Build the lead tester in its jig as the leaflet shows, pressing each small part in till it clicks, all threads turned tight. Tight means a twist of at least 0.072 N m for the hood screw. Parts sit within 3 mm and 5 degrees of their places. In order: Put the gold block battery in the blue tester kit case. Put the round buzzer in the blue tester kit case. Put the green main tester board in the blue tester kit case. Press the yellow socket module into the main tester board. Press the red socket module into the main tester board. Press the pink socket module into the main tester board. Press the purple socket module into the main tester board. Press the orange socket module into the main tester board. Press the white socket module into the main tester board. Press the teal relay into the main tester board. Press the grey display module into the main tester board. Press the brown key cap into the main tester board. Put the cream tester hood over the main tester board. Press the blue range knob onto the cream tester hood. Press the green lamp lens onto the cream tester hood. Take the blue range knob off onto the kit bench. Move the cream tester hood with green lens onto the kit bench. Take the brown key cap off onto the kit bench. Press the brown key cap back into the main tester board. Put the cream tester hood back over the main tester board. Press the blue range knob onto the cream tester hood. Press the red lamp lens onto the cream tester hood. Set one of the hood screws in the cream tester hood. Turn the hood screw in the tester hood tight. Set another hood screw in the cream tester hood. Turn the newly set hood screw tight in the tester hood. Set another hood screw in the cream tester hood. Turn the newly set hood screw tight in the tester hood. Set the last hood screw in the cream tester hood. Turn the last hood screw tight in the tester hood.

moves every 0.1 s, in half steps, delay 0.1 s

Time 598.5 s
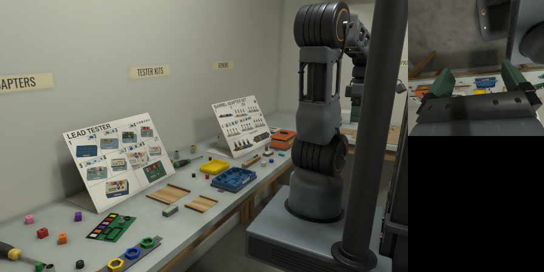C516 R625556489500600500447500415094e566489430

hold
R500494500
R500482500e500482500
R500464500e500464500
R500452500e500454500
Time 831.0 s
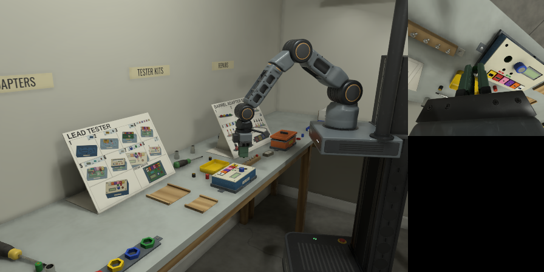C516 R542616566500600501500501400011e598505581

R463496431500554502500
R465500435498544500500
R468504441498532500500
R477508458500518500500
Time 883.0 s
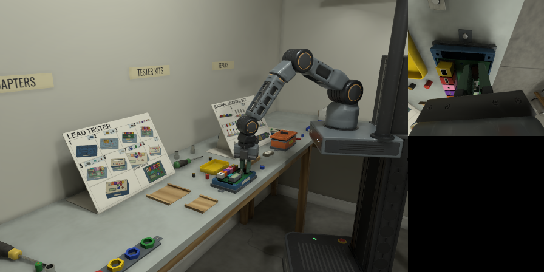C516 R544626552499600500594501465014e596513573

R500510500
R500506502
R500502502500500500513
hold
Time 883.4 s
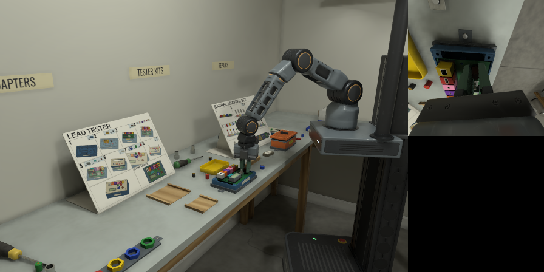C516 R544626552499600500594501465014e596513573

hold
hold
hold
R500500500
hold
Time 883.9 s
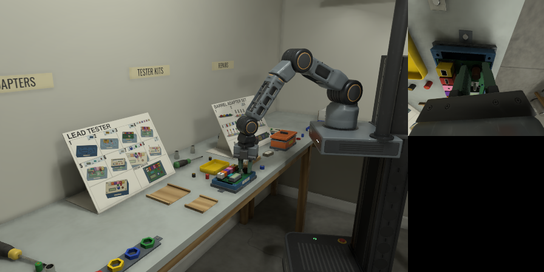C516 R544626552499600500594501465027e596513573

hold
R500484500
R502468502
R505462512
R512468529
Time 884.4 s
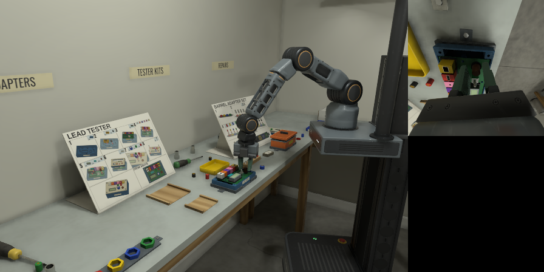C516 R545622552499600500594501465027e598509574

R526474558500504500500
R538478585500508500500
R544480600500516500500
R546480602500524498540
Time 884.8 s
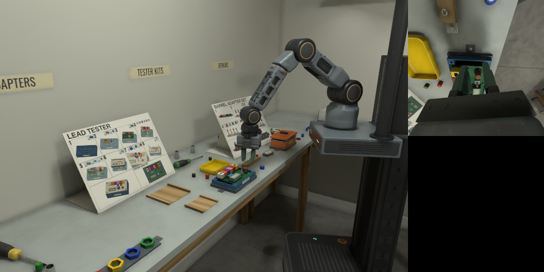C516 R552616569499600500591501459027e602499583

R546482602500530498540
R546482604500532500540
R546482602502534500540
R548482602502536498540
